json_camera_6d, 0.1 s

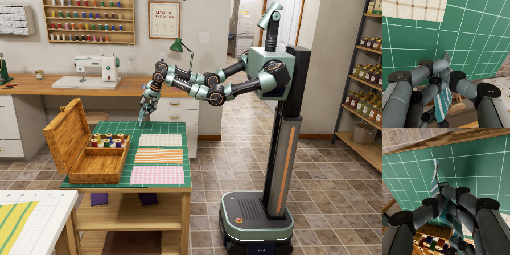R -261 -137 1796, -37 91 19, 93 37 7, 0, tips 0 -8 146, 12 3 146, -12 3 148. L -256 -92 1694, -39 78 49, -91 -26 -32, 0, tips 0 0 142, 12 -6 145, -12 5 144. Base. Camera 1582, 3 -92 -40
{"right": {"position": [-0.261, -0.137, 1.796], "rotation": [0.009, -0.200, 0.980, 0.927, 0.369, 0.067], "gripper": 0.000, "thumb": [0.000, -0.008, 0.146], "index": [0.012, 0.003, 0.146], "middle": [-0.012, 0.003, 0.148]}, "left": {"position": [-0.256, -0.092, 1.694], "rotation": [0.123, 0.577, -0.807, -0.911, -0.256, -0.323], "gripper": 0.000, "thumb": [0.000, 0.000, 0.142], "index": [0.012, -0.006, 0.145], "middle": [-0.012, 0.005, 0.144]}, "base": [0.000, 0.000, 0.000]}

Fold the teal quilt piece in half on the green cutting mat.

{"right": {"position": [-0.255, -0.120, 1.804], "rotation": [0.017, -0.220, 0.975, 0.939, 0.338, 0.060], "gripper": 0.000, "thumb": [0.000, 0.016, 0.133], "index": [0.012, -0.012, 0.138], "middle": [-0.012, -0.016, 0.137]}, "left": {"position": [-0.249, -0.076, 1.701], "rotation": [0.131, 0.561, -0.817, -0.924, -0.229, -0.306], "gripper": 0.000, "thumb": [0.000, -0.013, 0.134], "index": [0.012, 0.005, 0.140], "middle": [-0.012, 0.016, 0.138]}, "base": [0.000, 0.000, 0.000]}
